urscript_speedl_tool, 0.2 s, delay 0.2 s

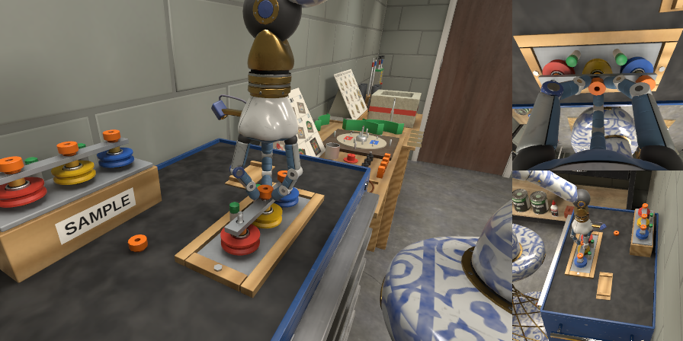R 18 219 422, -1 100 0, 88 1 47, 22, tips 0 -20 147, 15 11 146, -15 11 147. Base. Camera 295, 0 41 91, 100 -1 0

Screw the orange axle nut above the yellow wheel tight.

speedl(in_tool([-0.001, 0.000, -0.002, 0.01, -0.04, -2.22]), a=5)
rq_move(202)
set_thumb([0.000, -0.014, 0.003])
set_index([0.013, 0.008, 0.001])
set_middle([-0.014, 0.008, -0.001])
set_base([0.000, 0.000, 0.00])
